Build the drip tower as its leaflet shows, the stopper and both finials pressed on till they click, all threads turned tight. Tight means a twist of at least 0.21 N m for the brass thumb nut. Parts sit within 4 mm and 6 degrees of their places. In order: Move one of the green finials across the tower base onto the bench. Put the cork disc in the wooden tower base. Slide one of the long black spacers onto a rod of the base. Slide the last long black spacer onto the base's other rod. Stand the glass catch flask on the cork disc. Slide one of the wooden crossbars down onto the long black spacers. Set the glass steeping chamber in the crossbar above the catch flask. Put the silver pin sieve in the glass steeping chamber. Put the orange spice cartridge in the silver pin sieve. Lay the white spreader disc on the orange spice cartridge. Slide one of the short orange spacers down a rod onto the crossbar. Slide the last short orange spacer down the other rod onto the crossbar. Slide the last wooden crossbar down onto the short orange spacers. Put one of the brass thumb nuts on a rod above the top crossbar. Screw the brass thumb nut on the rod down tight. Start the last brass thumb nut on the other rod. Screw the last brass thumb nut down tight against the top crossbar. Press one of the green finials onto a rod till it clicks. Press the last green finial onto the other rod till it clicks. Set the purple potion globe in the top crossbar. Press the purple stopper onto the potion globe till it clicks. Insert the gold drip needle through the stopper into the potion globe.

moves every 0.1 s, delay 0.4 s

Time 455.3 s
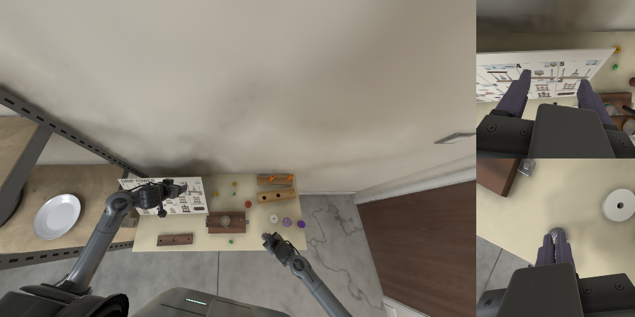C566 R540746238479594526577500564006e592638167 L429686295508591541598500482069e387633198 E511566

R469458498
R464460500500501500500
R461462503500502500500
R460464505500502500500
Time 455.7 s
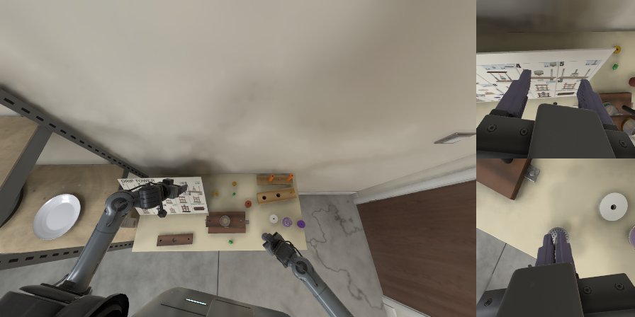C566 R538737238479594526578500563006e595635164 L429686295508591541598500482069e387633198 E511566

R459465509501502500500
R459466512
R460466515500501500500
R461467518500502500500
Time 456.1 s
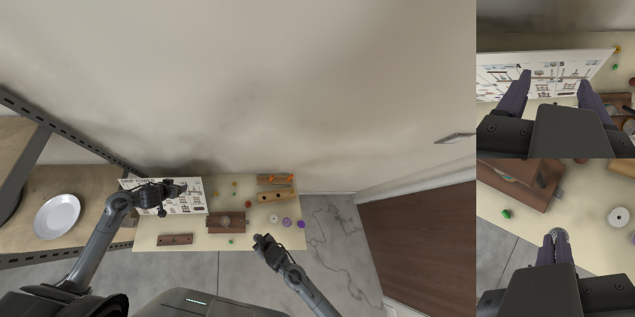C566 R521717238480594526579500561006e590637162 L429686295508591541598500482069e387633198 E511566

R461470522500502500500
R462473526
R465481526499501500500
R470491524
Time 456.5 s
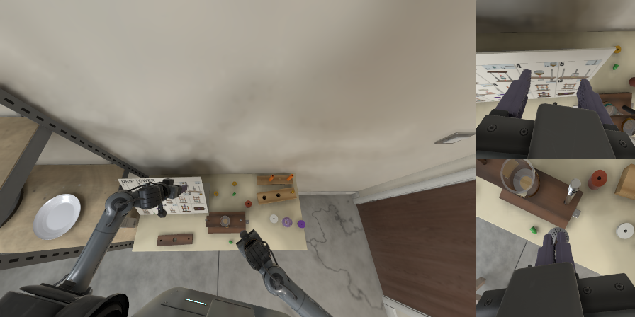C566 R503702244480594527581500559006e584644177 L429686295508591541598500482069e387633198 E511566

R482505516500501500500
R493514507
R499512501
hold
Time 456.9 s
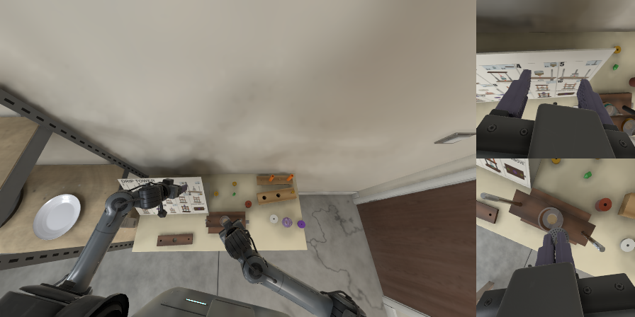C566 R487692254481594527582500557006e571648193 L429686295508591541598500482069e387633198 E511566

hold
hold
R500504500500501500500
R500508500
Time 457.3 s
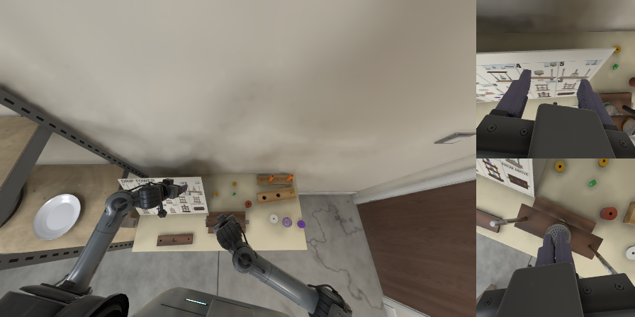C566 R484696257481594527582500557006e568649192 L429686295508591541598500482069e387633198 E511566

R500508500
R500506500
R500506500
R500505500
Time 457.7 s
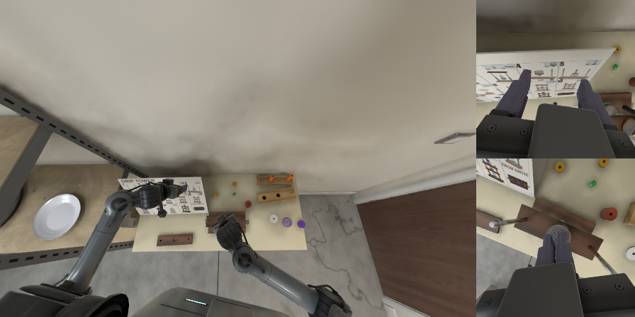C566 R484696258482594528583500556006e568649192 L429686295508591541598500482069e387633198 E511566

R501503500
hold
hold
hold
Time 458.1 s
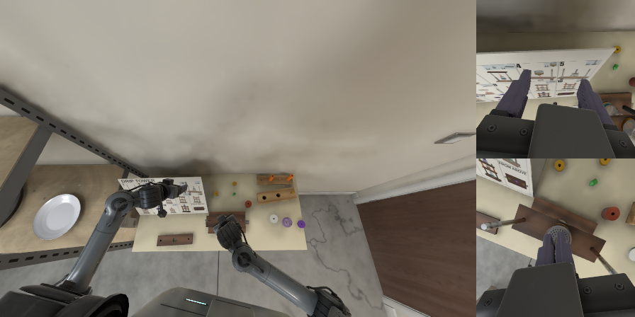C566 R484700258482594528583500556006e567649191 L429686295508591541598500482069e387633198 E511566

R500507500
R500513500
R500514499
R500511499
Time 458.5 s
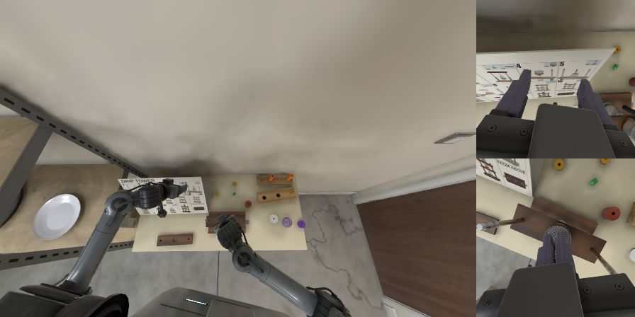C566 R484701258482594528583500556006e567649190 L429686295508591541598500482069e387633198 E511566

R500509500
R500507501
hold
hold
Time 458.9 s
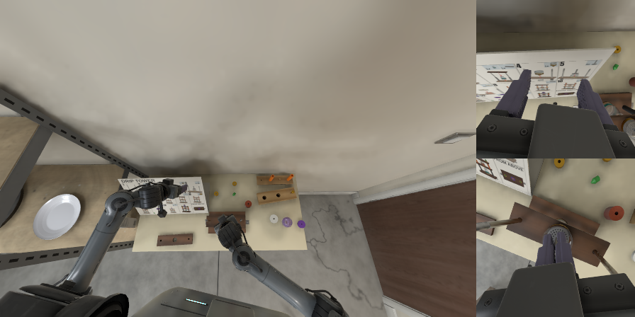C566 R484706257482594528583500556006e566649188 L429686295508591541598500482069e387633198 E511566

R500501499
hold
R500501499499500500514
hold
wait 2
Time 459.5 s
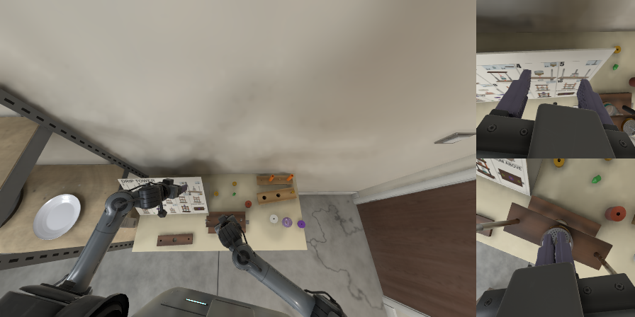C566 R484708258481594528583500556006e565649188 L429686295508591541598500482069e387633198 E511566

R501498500
R502489497
R504479495500499500540
R506474499499496499500
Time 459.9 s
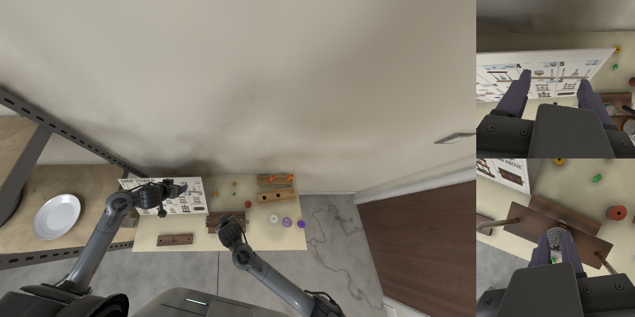C566 R484708257481594527583500556020e565649187 L429686295508591541598500482069e387633198 E511566

R507476507498492498500
R508486521497488497500
R511500531495485496500
R515512534495484496500
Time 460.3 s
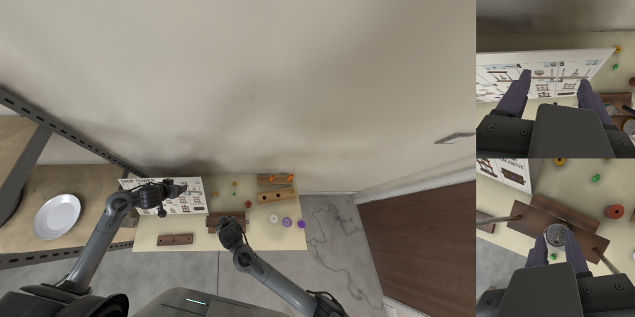C566 R485702256481595527582500557042e568649188 L429686295508591541598500482069e387633198 E511566

R518520532496484496500
R522525526496484495500
R525528522497484494500
R527530518497485494500
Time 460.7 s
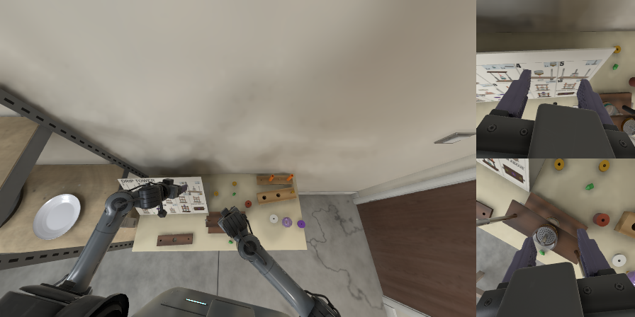C566 R490698266481597518570500572060e554649186 L429686295508591541598500482069e387633198 E511566

R528531514497485494500
R528532511498484494500
R528534508498484494500
R526536505498484494500
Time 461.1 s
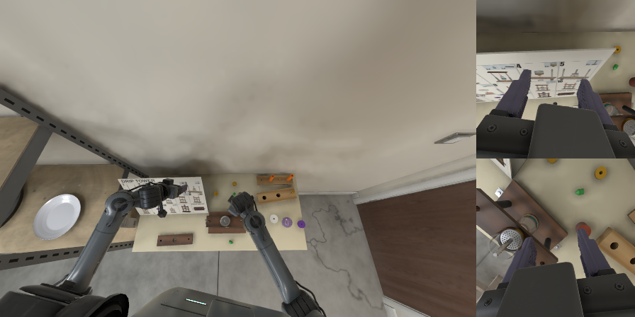C566 R498708276485598509552500585060e548649191 L429686295508591541598500482069e387633198 E511566

R521536504499485495500
R513531502500487496500
R507523501500491496500
R502512500500496498500
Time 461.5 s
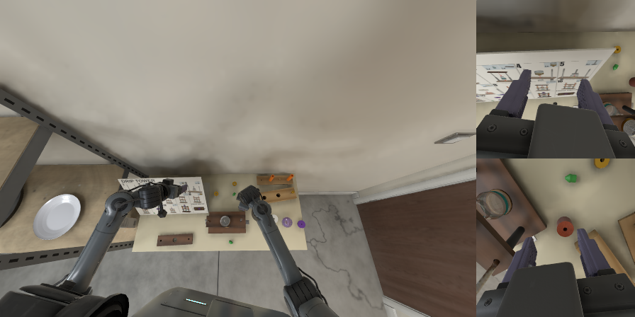C566 R510722281493600502530500595060e551649200 L429686295508591541598500482069e387633198 E511566

hold
R500500499500500500500
hold
R500501500
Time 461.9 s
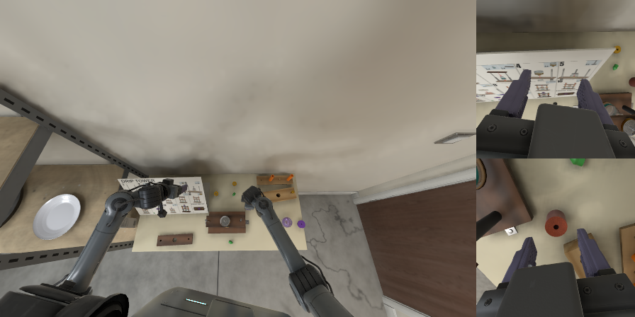C566 R517737283500600500511500599060e555648209 L429686295508591541598500482069e387633198 E511566

R500509500
R500517500500499500500
R500521500
R500520501
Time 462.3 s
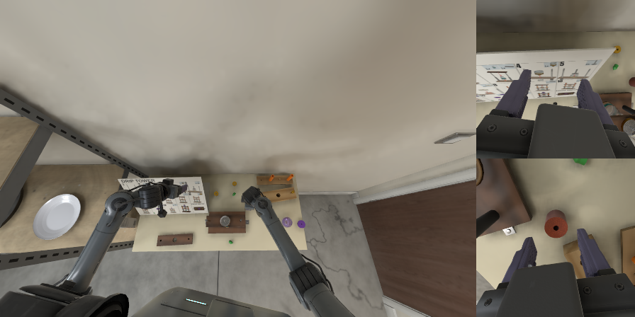C566 R517737283500600500510500599060e555648209 L429686295508591541598500482069e387633198 E511566

R500516500
R501511500
R500506500
hold
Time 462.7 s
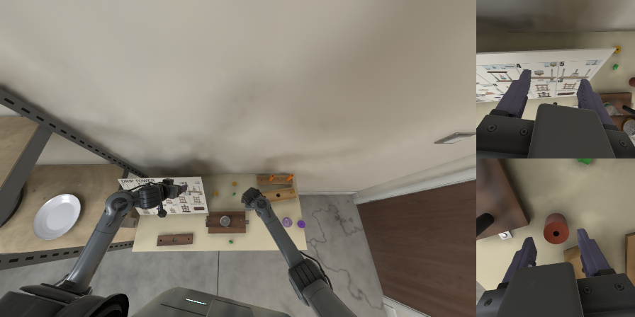C566 R517743283500600500509500600060e555647212 L429686295508591541598500482069e387633198 E511566

hold
R500500500500500500460
R501500499500500500460
R500500500500500500460
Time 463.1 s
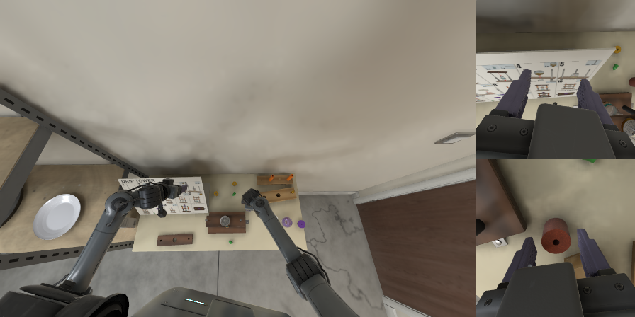C566 R517749283500600500510500600060e553646215 L429686295508591541598500482069e387633198 E511566

R500500500
hold
R500500500500500500460
R500500500500500500462
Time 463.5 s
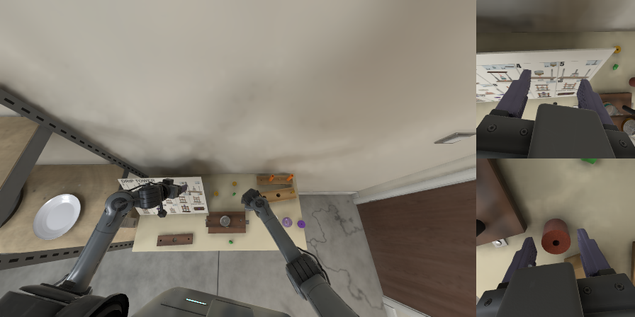C566 R517749282500600500510500600060e553646215 L429686295508591541598500482069e387633198 E511566

hold
hold
hold
hold
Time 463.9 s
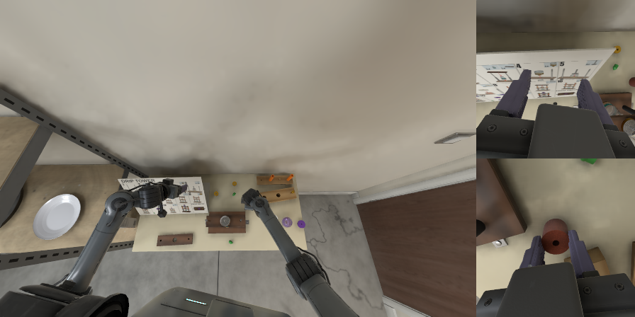C566 R517748283500600500510500600037e553646215 L429686295508591541598500482069e387633198 E511566

hold
R500489500
R499477499500499500500
R496465497500496500500
R493457496500494500500
R488452495499492500500
R485451493499492500500
R482452491500492500500
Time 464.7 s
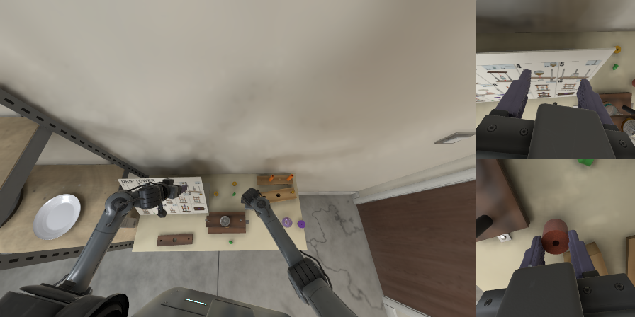C566 R516742282500600500508500600037e555647212 L429686295508591541598500482069e387633198 E511566

R481453488500492499500
R479454486499492499500
R477456485499492500500
R475458482499492500500
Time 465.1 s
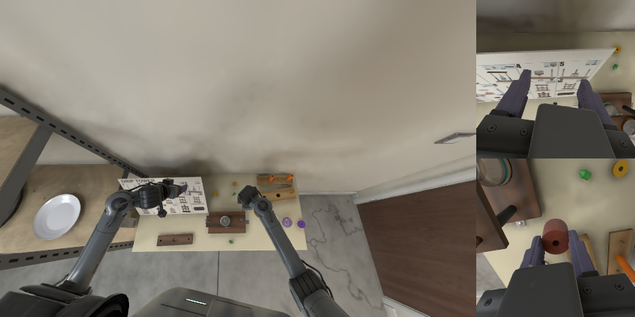C566 R511720280500600501497499600037e555649204 L429686295508591541598500482069e387633198 E511566

R473460478500491500500
R471464475500491500500
R471471473499492500500e489499491
R474486473499493500500e496500492
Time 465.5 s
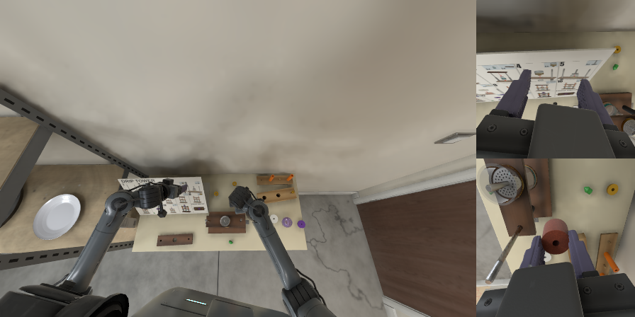C566 R500698272500600500483500599037e547649197 L429686295508591541598500482069e387633198 E511566

R479502476500494500500e501500494
R487513485500496500500
R495517494
R500511499499499500500
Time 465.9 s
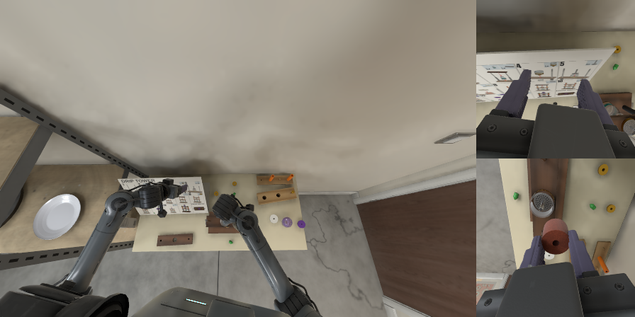C566 R488686261500600500471500596037e543649192 L429686295508591541598500482069e387633198 E511566

R500504500
hold
hold
R500504500
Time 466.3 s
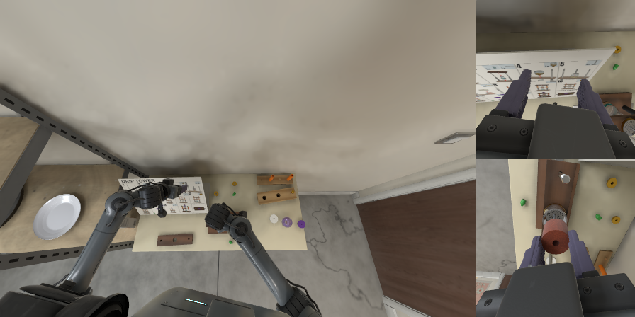C566 R485692257500600500467500594037e544649192 L429686295508591541598500482069e387633198 E511566

R500508500501500501500
R500508500
R500506500
R500505501
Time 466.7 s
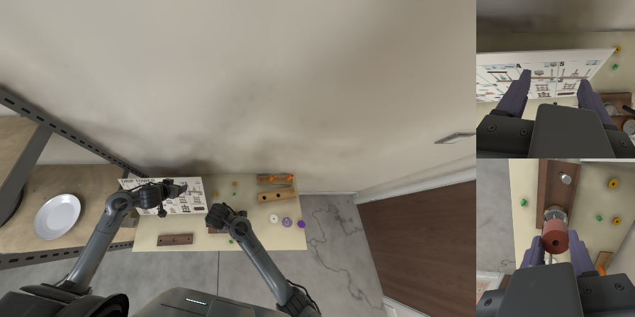C566 R485693257500600500467501594037e545649192 L429686295508591541598500482069e387633198 E511566

R500505501
hold
hold
hold
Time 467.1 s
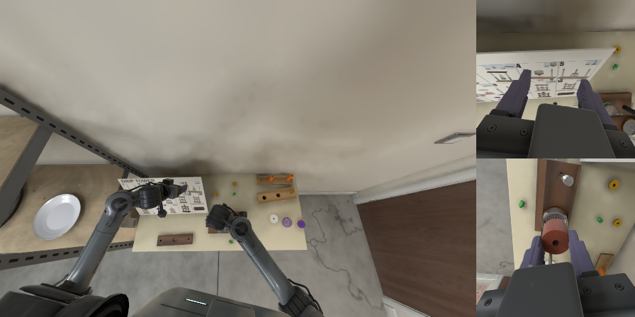C566 R485696257500600500467499594037e546649192 L429686295508591541598500482069e387633198 E511566

R501507499
R501515499
R501520500
R500522500
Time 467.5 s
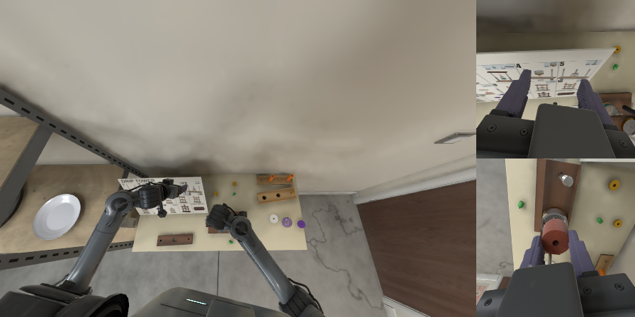C566 R485697257499600500467499594037e546649193 L429686295508591541598500482069e387633198 E511566

R500518500
R500512500
R500508500
R500506500
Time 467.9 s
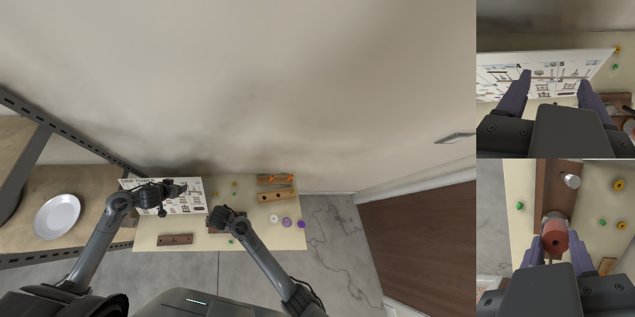C566 R485704257500600500467500594037e549649194 L429686295508591541598500482069e387633198 E511566

R500504500
hold
hold
R500501500500500500517
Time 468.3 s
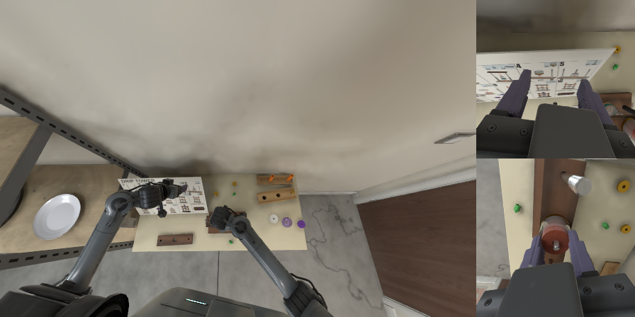C566 R485709257500600500467500594037e551649196 L429686295508591541598500482069e387633198 E511566

hold
hold
hold
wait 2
R500493500500501500516
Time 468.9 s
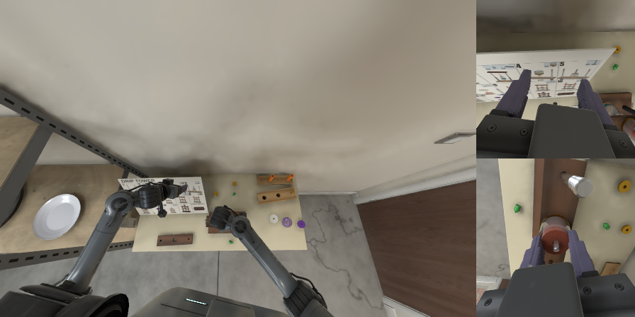C566 R485709257500600500467500594038e550649196 L429686295508591541598500482069e387633198 E511566

R500481500
R507476500500503500500
R520479499500507500500
R535489499500511500500
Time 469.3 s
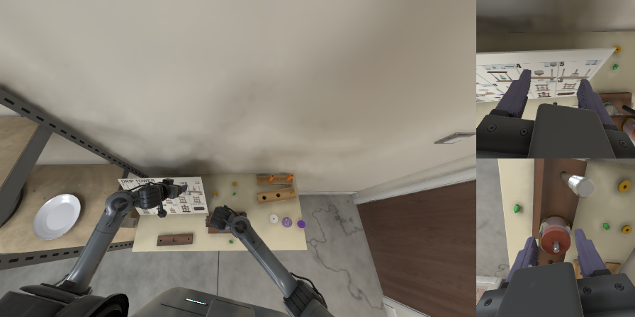C566 R485708257500600500468500595068e550649196 L429686295508591541598500482069e387633198 E511566

R545500500500513500500
R550509501500513499500
R551513502500513499500
R551514503500514500500
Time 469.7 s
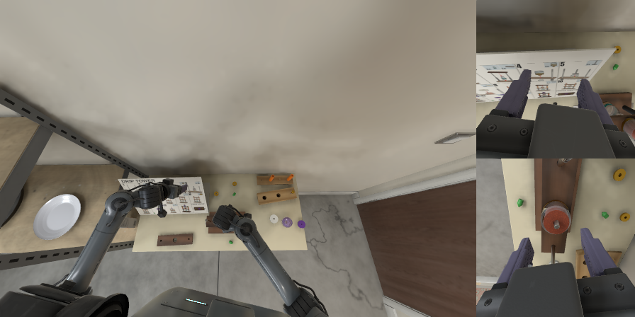C566 R493700256499600500477499597070e552649188 L429686295508591541598500482069e387633198 E511566

R551515504500514500500
R550517504500514500500
R549519505500514499500
R547522505500514499500
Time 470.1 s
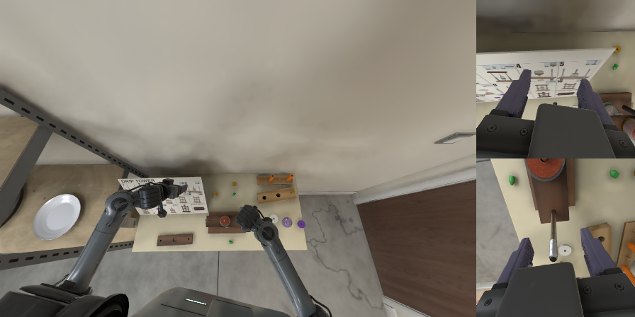C566 R513704257500600500495500600070e557649181 L429686295508591541598500482069e387633198 E511566

R546526505500513500500
R541532504500513500500
R534538504500514499500
R527543504500514499500
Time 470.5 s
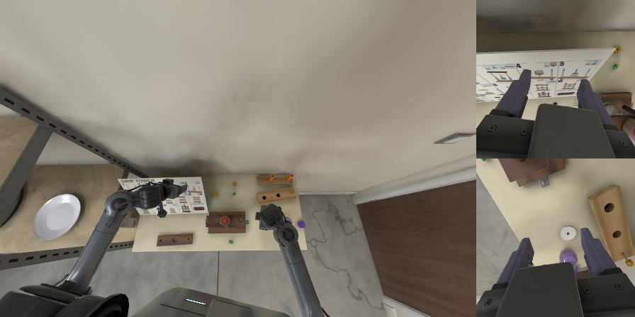C566 R537713260500600500519500598070e560648174 L429686295508591541598500482069e387633198 E511566

R519546503501513500500
R510542501501511500500
R505532500500509500500
R502519500500505499500
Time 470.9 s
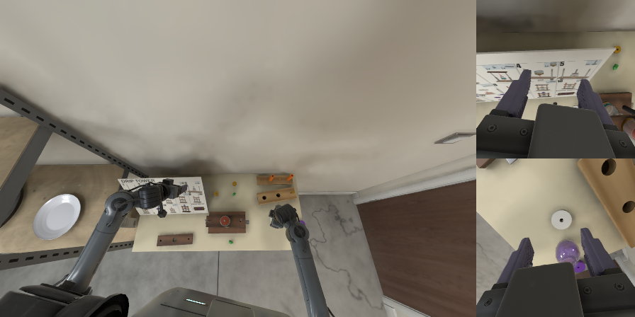C566 R551727261500600499537501593070e562648175 L429686295508591541598500482069e387633198 E511566

R500508500501502499500
hold
hold
hold
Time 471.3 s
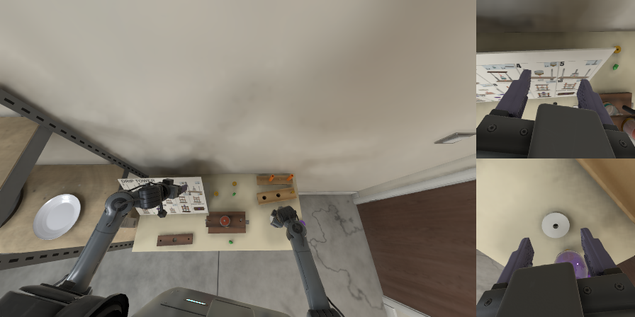C566 R556744262500600500551500586070e565649182 L429686295508591541598500482069e387633198 E511566

R499508500499500501500
R499518500
R499522501
R500521500e497501511
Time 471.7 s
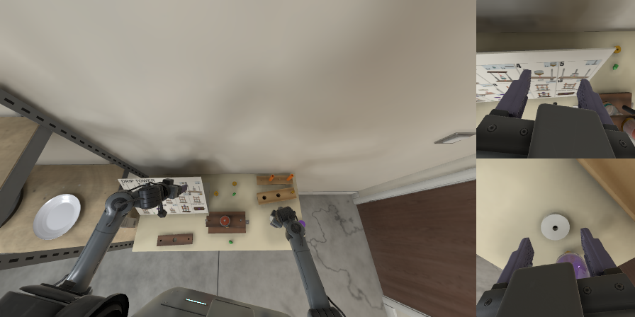C566 R556745262501600500551499586070e565649182 L429686295508591541598500482069e387633198 E511566

R500517500
R499511500
R500505500
hold
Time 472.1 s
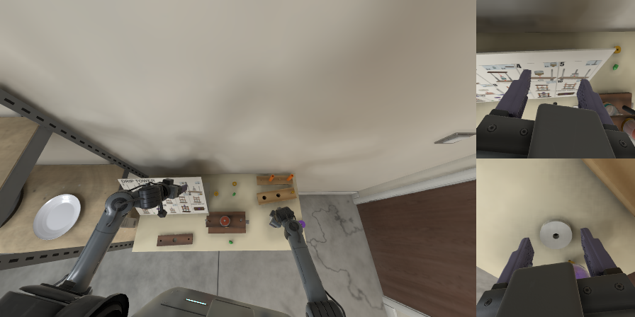C566 R556752262500600499551501586070e565649186 L429686295508591541598500482069e387633198 E511566

hold
R500500500500500500460
R500500500500500500460
R500500500500500500460
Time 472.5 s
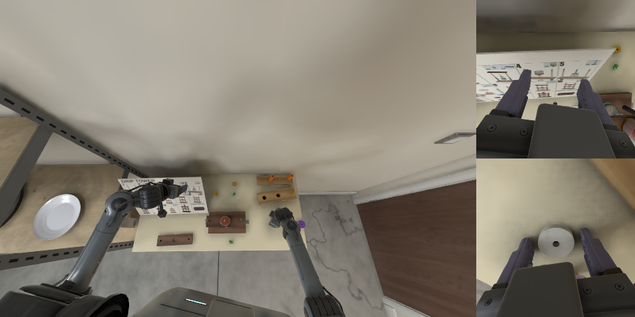C566 R555756262500600500551501586070e564649189 L429686295508591541598500482069e387633198 E511566

R500500500500500500460
R500500500500500500460
R500500500500500500490
R500500500500500500490
R500500500500500500490
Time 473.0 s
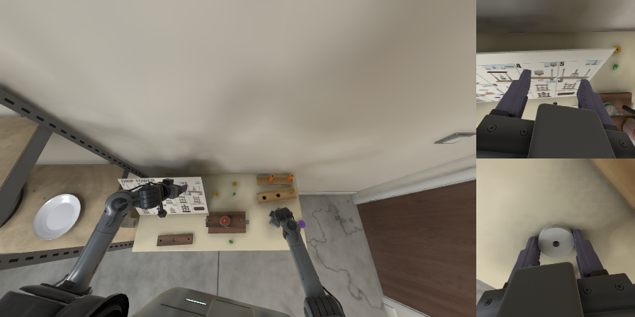C566 R555756262500600499551501586049e564649189 L429686295508591541598500482069e387633198 E511566

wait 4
R499489500500499500500
R496477501500497500500
R487469505500493500500
R477464509500490500500
R469463514500488500500
R465466515500487500500
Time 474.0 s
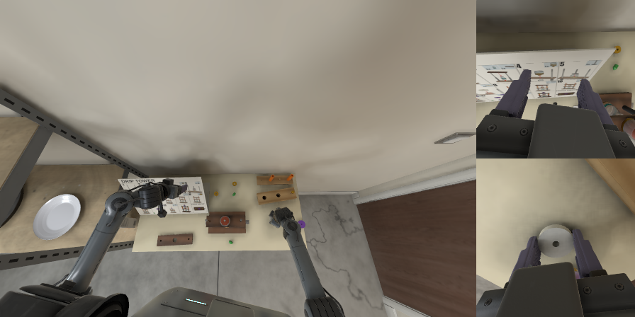C566 R555753262500600500550500586048e564649188 L429686295508591541598500482069e387633198 E511566

R462467516500487500500
R460468516500487500500
R459469515500487500500
R459469514499487500500
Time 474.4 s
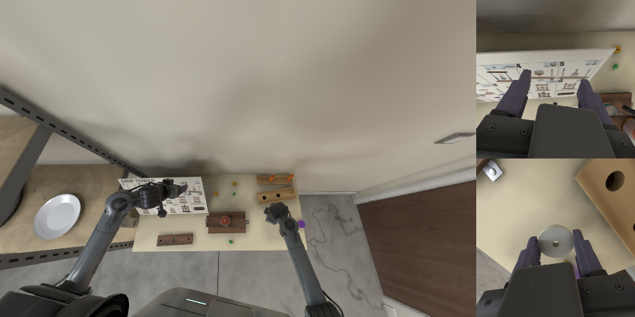C566 R544738266500600500536500593048e564649184 L429686295508591541598500482069e387633198 E511566

R459469511499487500500
R458469509500487500500
R458470503500487500500
R458470498500488501500
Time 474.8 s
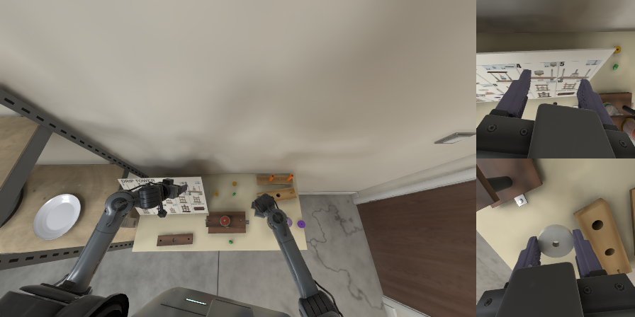C566 R527724273500600500517500599048e561650190 L429686295508591541598500482069e387633198 E511566

R458471491500487501500
R459472483500487500500
R462476474500487500500
R466481468500488500500
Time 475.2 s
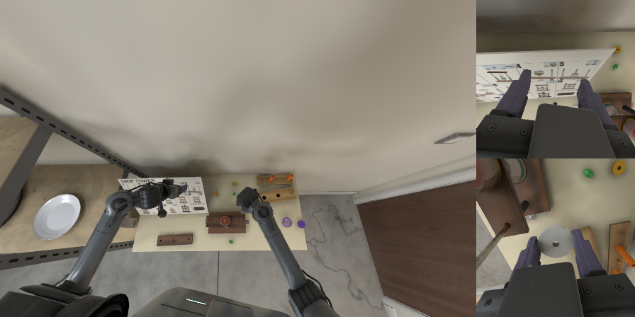C566 R508710275500600500497500600048e554649197 L429686295508591541598500482069e387633198 E511566

R475491469499490500500
R483499474499492500500
R492506484500495500500
R497509493500497500500
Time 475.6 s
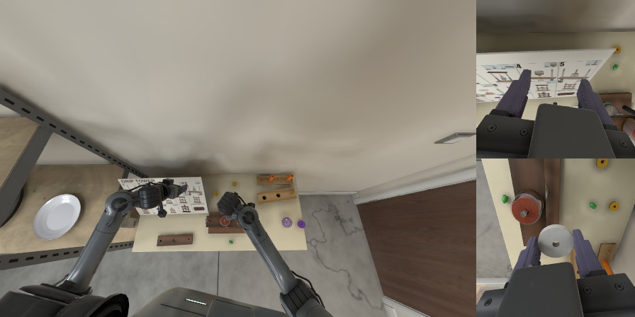C566 R491698266500600501477499597048e548649197 L429686295508591541598500482069e387633198 E511566

R500507498
hold
R500500500
hold
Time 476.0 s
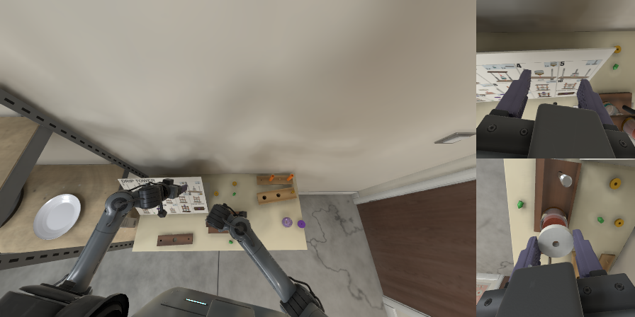C566 R485699257500600500467500594048e548649194 L429686295508591541598500482069e387633198 E511566

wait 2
R500504500
R500509500500501501500
R500509500
R500507500
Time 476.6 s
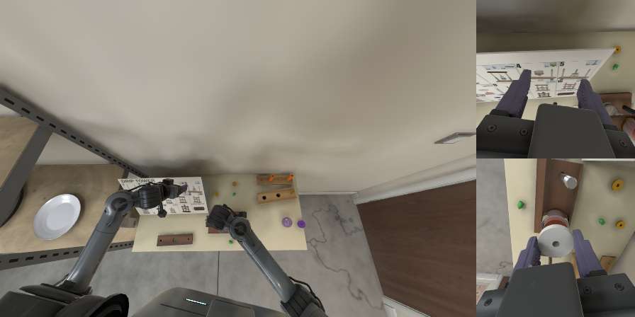C566 R485700257500600500467500594048e548649194 L429686295508591541598500482069e387633198 E511566

R500505501
R500504501
R500503500
hold
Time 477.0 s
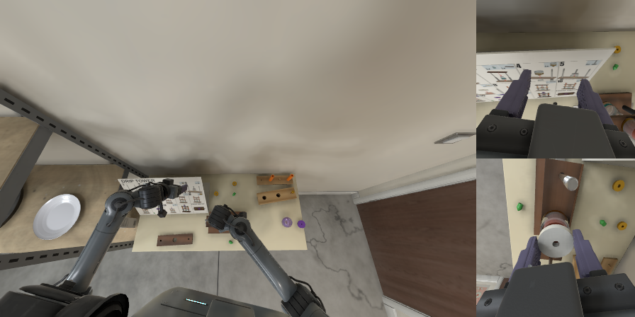C566 R485703257499600500468500595048e549649194 L429686295508591541598500482069e387633198 E511566

hold
hold
R501503500
R501505499
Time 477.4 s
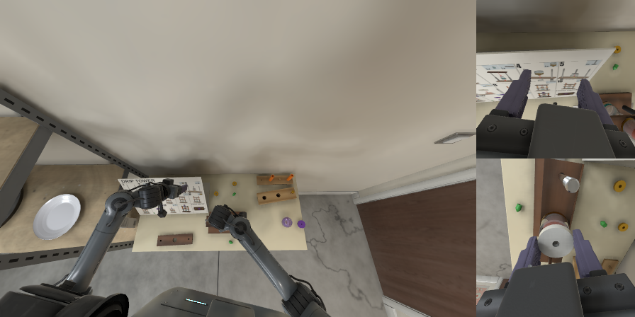C566 R485705257499600500468500595048e549649195 L429686295508591541598500482069e387633198 E511566

R500506499
R500506500
hold
hold
hold
